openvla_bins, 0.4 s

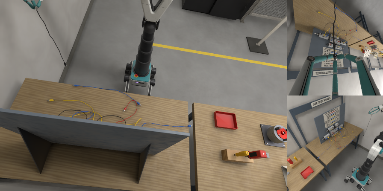R -541 -450 799, 33 92 22, 94 -29 -18, 14, tips 0 -12 201, 9 7 198, -14 8 200. Base. Camera 1964, 13 -44 -89

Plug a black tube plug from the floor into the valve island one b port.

129 128 128 128 128 128 0 128 128 128 128 128 128 128 128 128 128 128 128
